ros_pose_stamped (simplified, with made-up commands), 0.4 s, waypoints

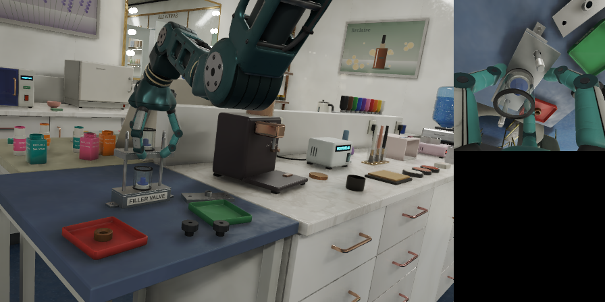R 473 -365 1001, 0 0 -100, -87 49 0, 55, tips 0 -45 152, 27 16 150, -27 15 150. Camera 104 344 1160, 26 -95 -18, -95 -28 11
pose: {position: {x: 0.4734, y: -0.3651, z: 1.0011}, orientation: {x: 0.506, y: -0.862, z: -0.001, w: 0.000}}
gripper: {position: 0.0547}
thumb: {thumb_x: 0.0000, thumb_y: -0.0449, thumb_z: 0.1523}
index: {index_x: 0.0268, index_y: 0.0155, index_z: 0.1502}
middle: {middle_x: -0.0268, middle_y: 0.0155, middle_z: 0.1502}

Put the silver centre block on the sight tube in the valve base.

pose: {position: {x: 0.4724, y: -0.3645, z: 0.9757}, orientation: {x: 0.506, y: -0.862, z: 0.001, w: -0.001}}
gripper: {position: 0.0373}
thumb: {thumb_x: 0.0000, thumb_y: -0.0069, thumb_z: 0.1383}
index: {index_x: -0.0032, index_y: -0.0015, index_z: 0.1332}
middle: {middle_x: 0.0032, middle_y: -0.0015, middle_z: 0.1332}
